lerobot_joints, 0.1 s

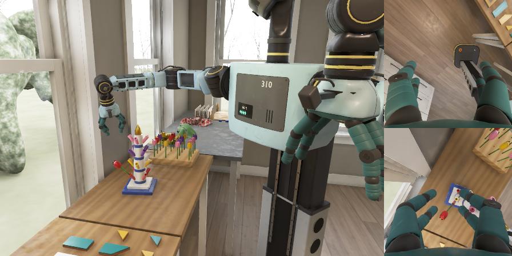R joints 61 87 -64 82 -107 97 6, 369 -618 286, -20 -26 -94, -96 23 15, 40, tips 19 -28 131, 19 28 131, -19 28 131, -19 -29 131. L joints 106 91 -73 132 -66 114 -44, 300 336 447, 0 0 -100, 0 -100 0, 112, tips 19 66 131, 19 -66 131, -19 -66 131, -19 66 131. Torso joints 812. Base. Camera 669 531 604, -51 -82 -26, -85 53 1
{"right_j1.pos": 60.7, "right_j2.pos": 87.3, "right_j3.pos": -64.0, "right_j4.pos": 82.2, "right_j5.pos": -107.0, "right_j6.pos": 96.8, "right_j7.pos": 6.0, "right_grip.pos": 36, "right_thumb_x.pos": 18.6, "right_thumb_y.pos": -28.3, "right_thumb_z.pos": 131.2, "right_index_x.pos": 18.6, "right_index_y.pos": 28.3, "right_index_z.pos": 130.8, "right_middle_x.pos": -18.6, "right_middle_y.pos": 28.5, "right_middle_z.pos": 131.0, "right_ring_x.pos": -18.6, "right_ring_y.pos": -28.8, "right_ring_z.pos": 131.0, "left_j1.pos": 106.4, "left_j2.pos": 91.2, "left_j3.pos": -72.8, "left_j4.pos": 132.5, "left_j5.pos": -66.1, "left_j6.pos": 114.4, "left_j7.pos": -43.6, "left_grip.pos": 100, "left_thumb_x.pos": 18.6, "left_thumb_y.pos": 66.1, "left_thumb_z.pos": 131.0, "left_index_x.pos": 18.6, "left_index_y.pos": -66.1, "left_index_z.pos": 131.0, "left_middle_x.pos": -18.6, "left_middle_y.pos": -66.1, "left_middle_z.pos": 131.0, "left_ring_x.pos": -18.6, "left_ring_y.pos": 66.1, "left_ring_z.pos": 131.0, "t1.pos": 812.0, "forward.pos": 0.0, "left.pos": 0.0, "turn_left.pos": 0.0}

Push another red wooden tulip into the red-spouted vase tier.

{"right_j1.pos": 60.4, "right_j2.pos": 88.0, "right_j3.pos": -64.2, "right_j4.pos": 82.0, "right_j5.pos": -106.4, "right_j6.pos": 95.9, "right_j7.pos": 5.4, "right_grip.pos": 36, "right_thumb_x.pos": 18.2, "right_thumb_y.pos": -28.0, "right_thumb_z.pos": 130.6, "right_index_x.pos": 18.6, "right_index_y.pos": 28.5, "right_index_z.pos": 130.9, "right_middle_x.pos": -18.6, "right_middle_y.pos": 28.4, "right_middle_z.pos": 131.0, "right_ring_x.pos": -18.6, "right_ring_y.pos": -28.5, "right_ring_z.pos": 131.0, "left_j1.pos": 106.9, "left_j2.pos": 90.9, "left_j3.pos": -72.3, "left_j4.pos": 133.4, "left_j5.pos": -65.2, "left_j6.pos": 114.6, "left_j7.pos": -42.1, "left_grip.pos": 100, "left_thumb_x.pos": 18.6, "left_thumb_y.pos": 66.1, "left_thumb_z.pos": 131.0, "left_index_x.pos": 18.6, "left_index_y.pos": -66.1, "left_index_z.pos": 131.0, "left_middle_x.pos": -18.6, "left_middle_y.pos": -66.1, "left_middle_z.pos": 131.0, "left_ring_x.pos": -18.6, "left_ring_y.pos": 66.2, "left_ring_z.pos": 131.0, "t1.pos": 812.0, "forward.pos": -18.4, "left.pos": -24.8, "turn_left.pos": -2.3}
